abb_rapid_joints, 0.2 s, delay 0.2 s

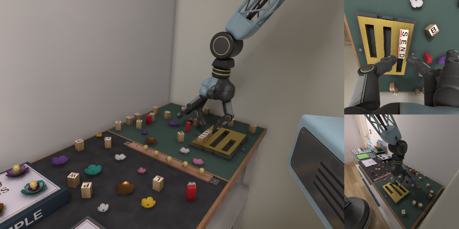R joints -2 50 30 105 -43 32 -7, 663 283 66, 5 5 -100, 41 91 6, 23, tips 0 -24 176, 30 115 165, 0 22 178, -30 111 168. Torso joints 587. Base. Camera -102 374 394, 93 6 -37, 9 -99 6
MoveAbsJ [-1.9,50.3,30.1,105.4,-42.9,31.9,-6.8], vmax, fine, tool0;
g_MoveTo 23.5;
Set_thumb [0.0,-24.5,175.6];
Set_index [30.3,115.2,165.0];
Set_middle [0.0,22.3,178.1];
Set_ring [-30.3,111.2,168.0];
Set_torso [586.9];
Set_base [0.0,0.0,0.0];

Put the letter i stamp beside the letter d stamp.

MoveAbsJ [-1.1,48.9,31.2,105.5,-41.7,33.4,-7.7], vmax, fine, tool0;
g_MoveTo 24.8;
Set_thumb [0.0,-25.5,175.6];
Set_index [30.3,124.2,158.0];
Set_middle [0.0,23.1,177.9];
Set_ring [-30.3,124.2,157.0];
